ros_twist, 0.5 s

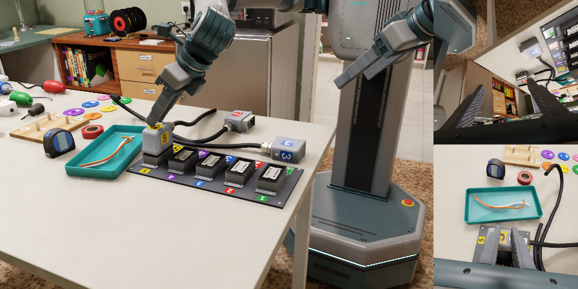R 802 -334 113, 6 -61 -79, -100 -8 -2, 21. L 586 60 199, -29 -65 -70, 92 -40 -1, 90. Camera 1423 220 436, -76 -48 -44, -51 86 -4

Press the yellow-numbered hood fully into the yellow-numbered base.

right_twist: {linear: {x: -0.012, y: -0.001, z: -0.019}, angular: {x: 0.03, y: 0.02, z: -0.01}}
right_gripper: {position: 0.020}
left_twist: {linear: {x: 0.000, y: -0.007, z: 0.001}, angular: {x: 0.00, y: 0.00, z: 0.00}}
left_gripper: {position: 0.090}
